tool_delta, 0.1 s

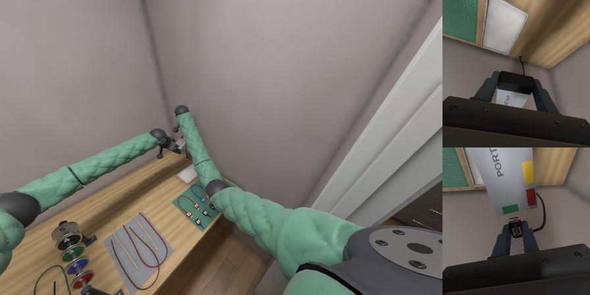R -213 554 875, 5 93 37, -89 -13 43, 21. L -294 593 741, 14 84 52, -89 -12 44, 60. Base. Camera 1652, 0 61 79, 100 0 0

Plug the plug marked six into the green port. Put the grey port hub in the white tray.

R504501499499501499479 L500500500500500500490 B500500500
